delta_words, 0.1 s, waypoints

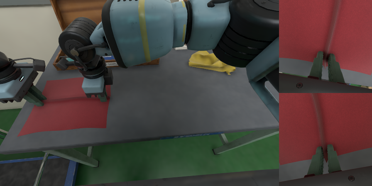R -128 341 241, -3 100 0, -8 0 100, 11. L -345 341 224, 3 100 0, 7 0 -100, 13. Base. Head -4 53. Camera 355, 0 80 60, 100 0 0

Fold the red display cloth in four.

R down 3 tipaway 0 close 1 L down 3 tipaway 0 close 1 B500500500
